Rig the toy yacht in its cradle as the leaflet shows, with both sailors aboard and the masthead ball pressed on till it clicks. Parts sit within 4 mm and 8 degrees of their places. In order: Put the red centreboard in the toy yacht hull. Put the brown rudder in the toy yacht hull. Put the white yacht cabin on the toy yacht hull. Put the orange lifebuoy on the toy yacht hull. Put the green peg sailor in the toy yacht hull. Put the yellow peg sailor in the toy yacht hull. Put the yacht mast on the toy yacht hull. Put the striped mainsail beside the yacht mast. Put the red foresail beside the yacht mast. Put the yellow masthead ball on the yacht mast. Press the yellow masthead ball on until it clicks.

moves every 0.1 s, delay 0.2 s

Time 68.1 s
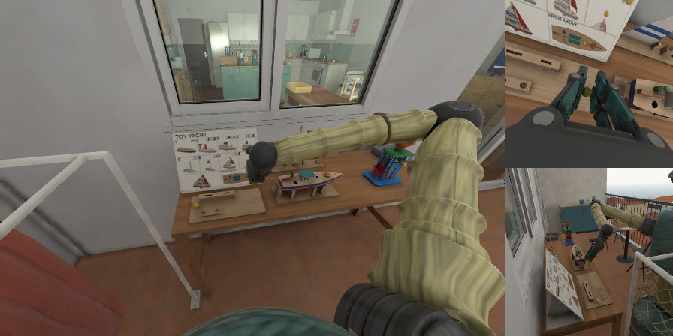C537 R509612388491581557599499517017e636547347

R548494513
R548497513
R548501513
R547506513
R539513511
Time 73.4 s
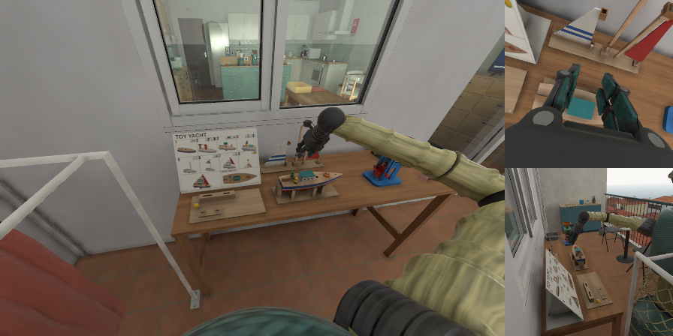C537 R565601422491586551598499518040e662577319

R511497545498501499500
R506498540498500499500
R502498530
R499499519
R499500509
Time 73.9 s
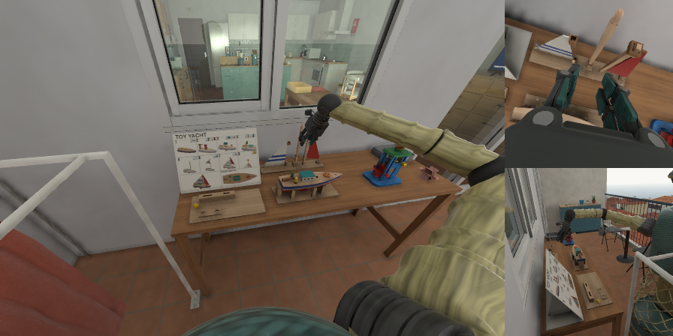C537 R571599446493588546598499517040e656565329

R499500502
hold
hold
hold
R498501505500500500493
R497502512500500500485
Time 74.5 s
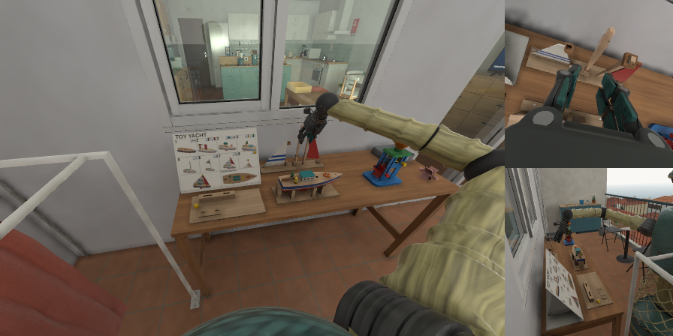C537 R571599447493588547599499517040e655564330

R496503517
R496503519
R497502519500500501500
R496501518
R496500515
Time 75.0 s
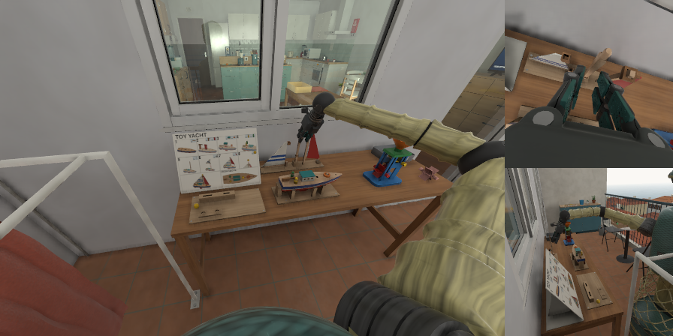C537 R570601455493588547599499517025e650559335

R497499512
R499499506
hold
hold
R499500499500499500475
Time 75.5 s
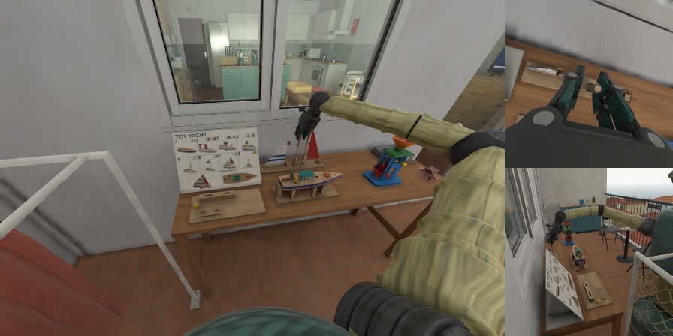C537 R569601462492588547599500517025e647556338

hold
R499499500
hold
R499499499
hold
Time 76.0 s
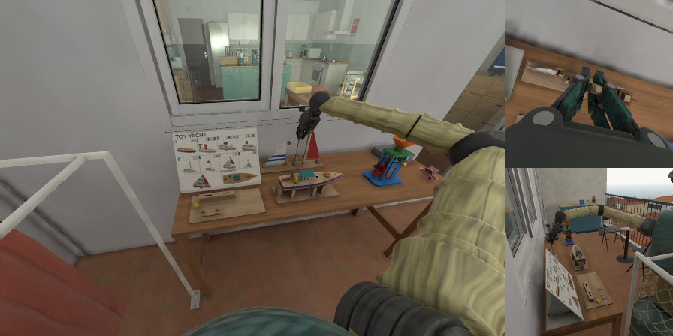C537 R569601462491588546598500518009e647556338

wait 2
R499490500
R500481499
R500472496
R501467491
R503465479500501499500
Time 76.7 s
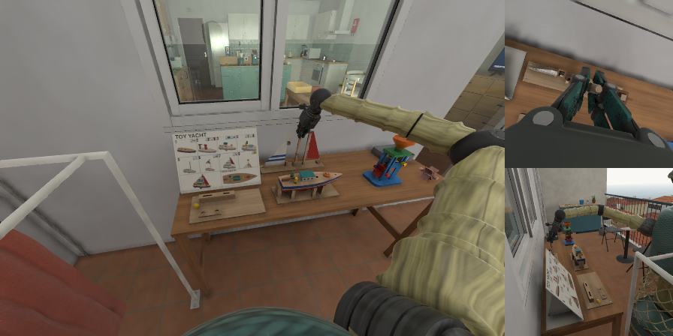C537 R569596461491588546598500518009e646554338

R507469467
R510474459
R511480454
R511485451
R511488450
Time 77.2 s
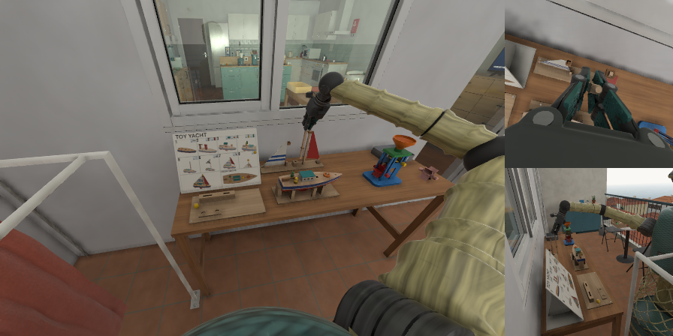C537 R572580446492588547598499517009e655560329

R511491449
R510493450499500499500
R510498453
R509503460
R506508472
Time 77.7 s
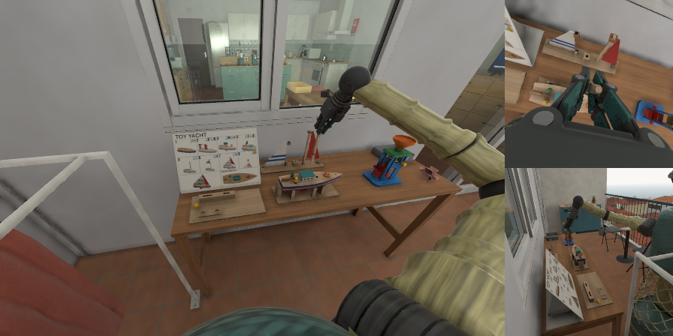C537 R578575419492588548598499517009e663578317

R503510485
R500507494
R499503497
hold
hold
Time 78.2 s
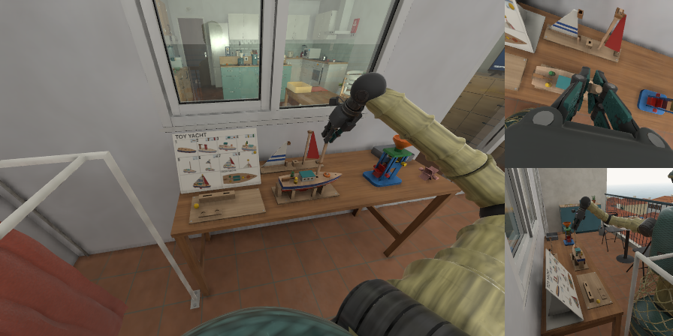C537 R581578409493588547598499517009e665586313

hold
R500502499
R500504498
R500505498
R500505499
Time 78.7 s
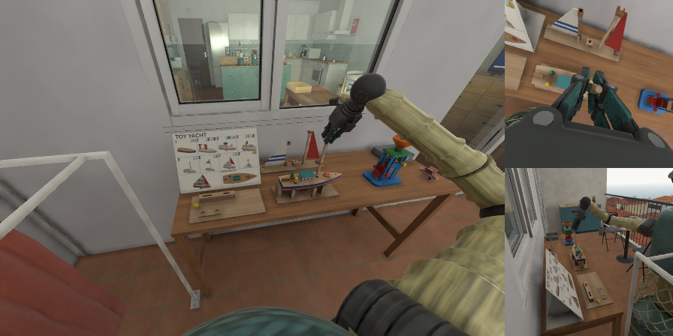C537 R581579408493588547598499517009e665587312

R499505499
R499504499
hold
hold
hold
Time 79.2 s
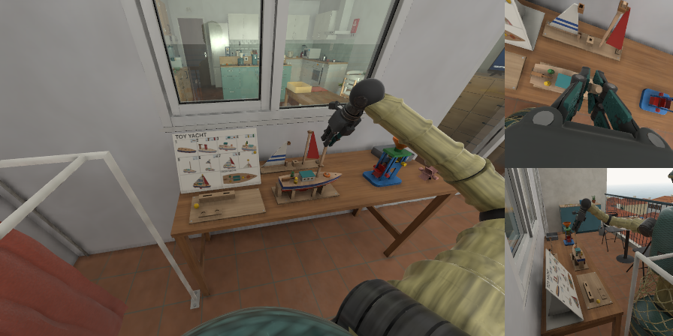C537 R581582408493588546598499517009e666589312

R499507500
R500514499
R500515499
R499512499
R499506499
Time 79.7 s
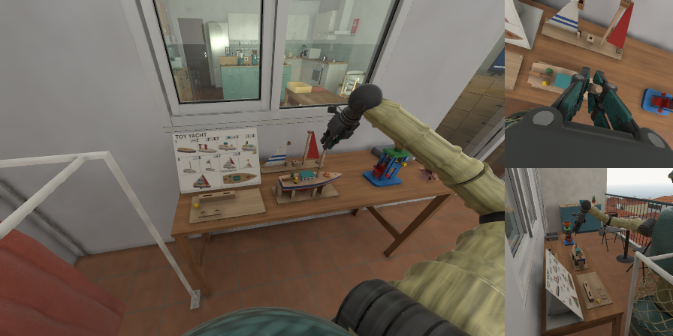C537 R581587408493588547598499517009e666591310

R499501499
hold
hold
R499499500500500500527
hold
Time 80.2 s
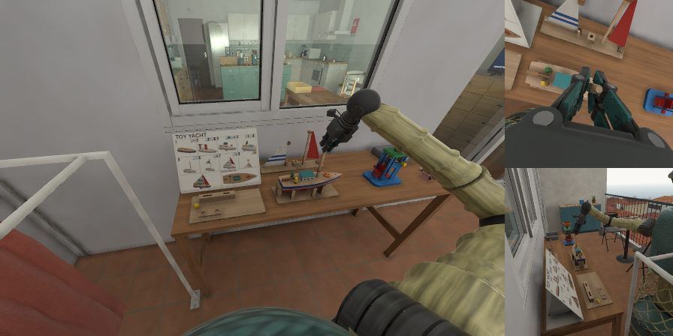C537 R581588408493588546598499517009e666592310

hold
R500498499
hold
hold
R499500500
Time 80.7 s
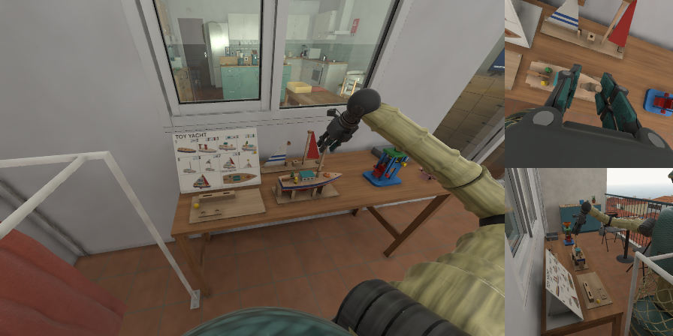C537 R581588408493588546598499517036e666592310

hold
hold
hold
R499491499
R499481499
R499472499
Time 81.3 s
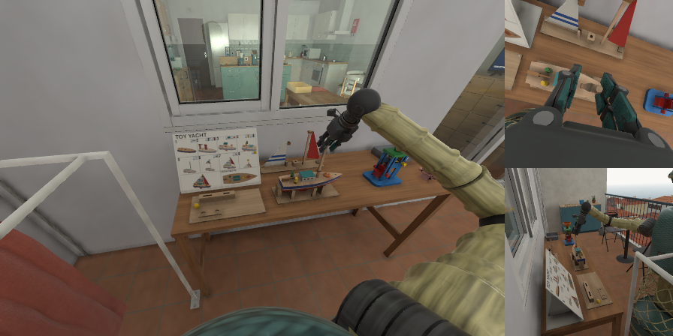C537 R581587408493588546598499517036e666591310

R499468500
R499465500
R499465501
R497468505500496499500
R494473509500492499503
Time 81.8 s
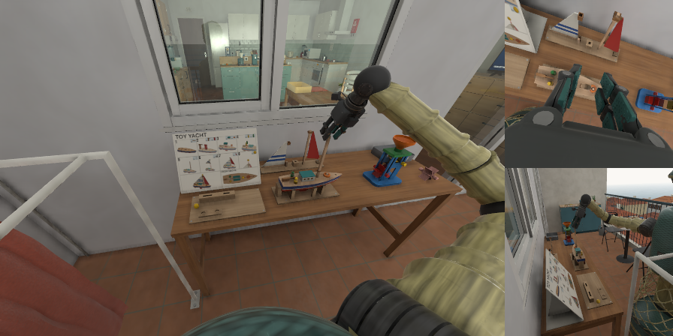C537 R581570408492588546598499517036e664582315

R491481513500489500500
R490489517500487500500
R488497522500485500500
R485502526500484500500
R484506527500482500500
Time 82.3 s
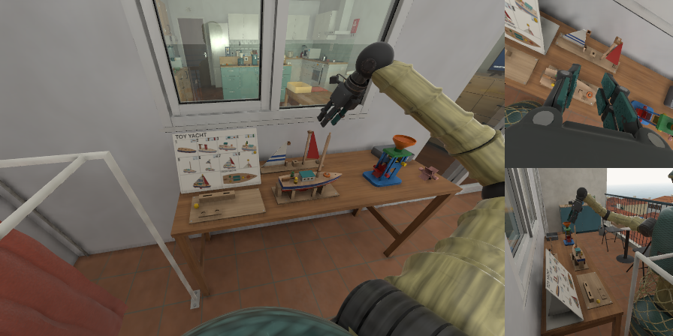C537 R576561417483589543592499538039e662571320

R484508527500481500503
R485511526500482501500
R485513526501482501500
R486515525501482500500
R486515524500482500500e488489515
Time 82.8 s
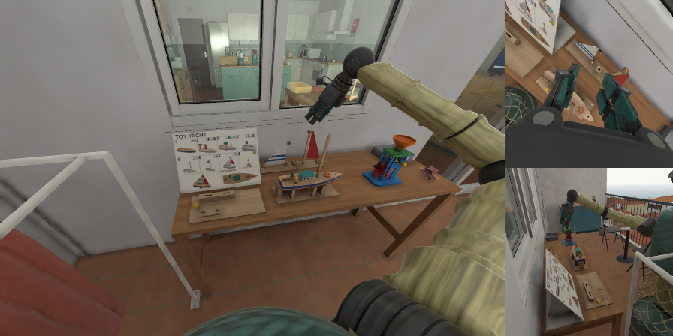C537 R568566431470589534574500567042e657562326

R486517524500482500500
R486518524501482500500
R487518523501481501503
R487519522500481501500
R488521522500482500500
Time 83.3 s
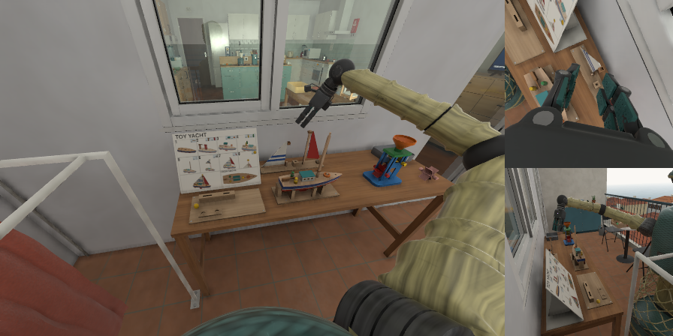C537 R561575445459589521546500589044e649555335

R488521521500482500500
R489522519501482500500
R489523518501482500500
R490525516500483500500
R491527515500483500500
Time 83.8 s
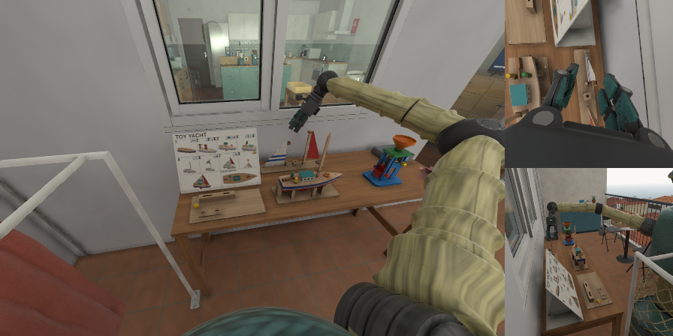C537 R554589457454589504509501600045e637550347

R493527512500484500500
R495526508500486500500
R497522504501490500500
R499517501501494499500
R499508500
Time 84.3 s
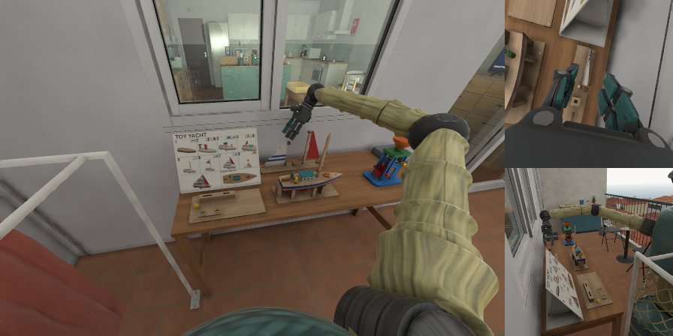C537 R552603462454589492484501599045e627552356

hold
hold
R499499499
R500501499500500500485
R500508499
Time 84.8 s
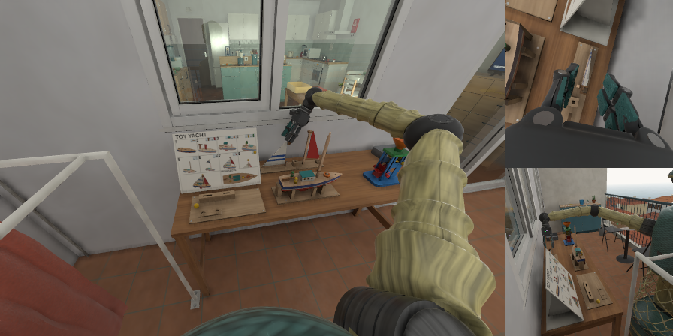C537 R552605463455589492483501599045e627552357

R499514499500500501483
R499515499
R500513499
R500507499
R499502499
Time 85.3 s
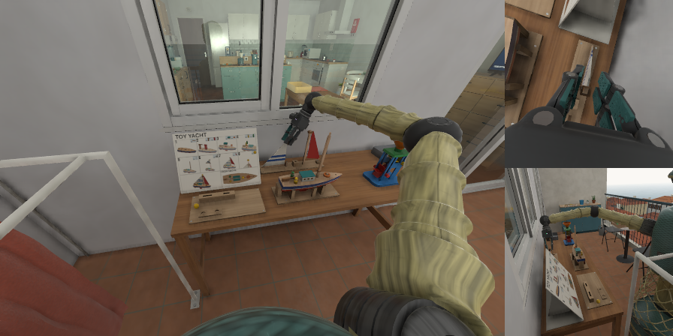C537 R552612462454589491483501599028e627555357

hold
R499499499500500500472
hold
R500499500
hold
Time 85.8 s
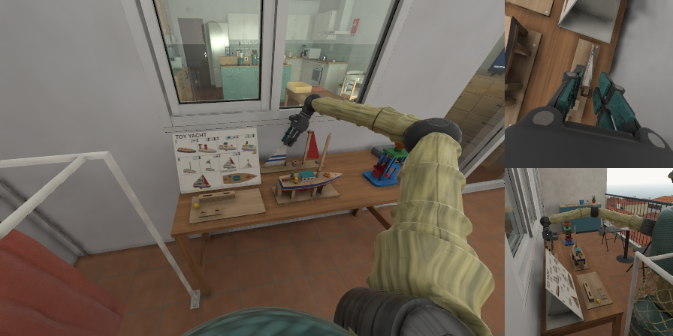C537 R552612462454588491483501599017e627555357

hold
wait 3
R499490499
R499479499
R500466497
R501457495
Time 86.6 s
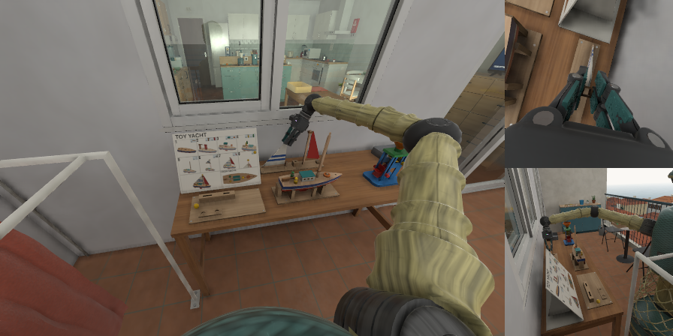C537 R552609462454588491483501599017e627554356

R503450490
R505449485
R508450481
R510452478
R512454475
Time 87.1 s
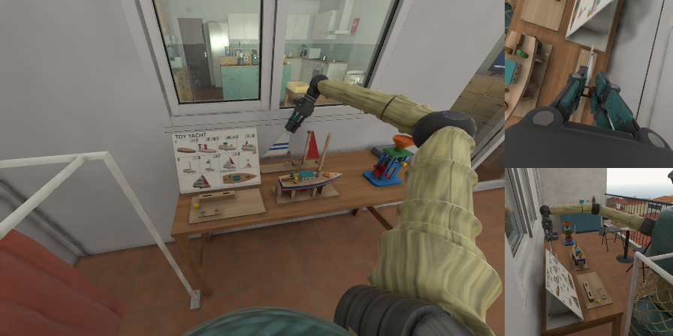C537 R555582456454589492483500599017e631547352

R513456472
R514457470
R514457468
R514459467
R515461466
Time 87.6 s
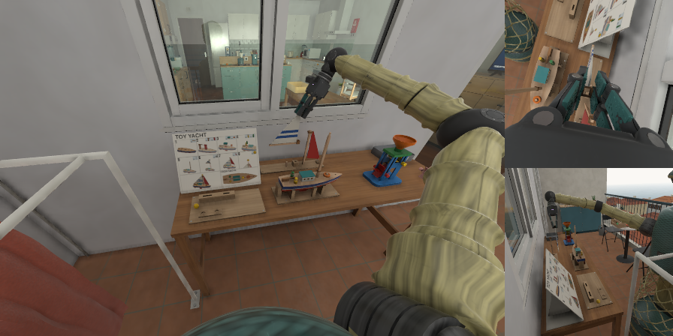C537 R561561443454588492483500599017e639544342

R516462465
R517463464
R517465463
R517467463
R516471466
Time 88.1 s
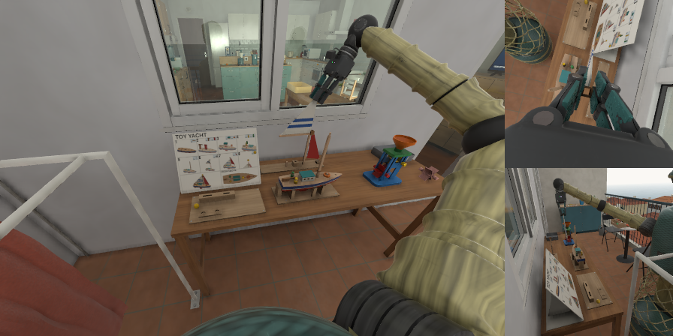C537 R571538422454588492483500599017e648546334

R514478470
R509490478
R505499485
hold
hold
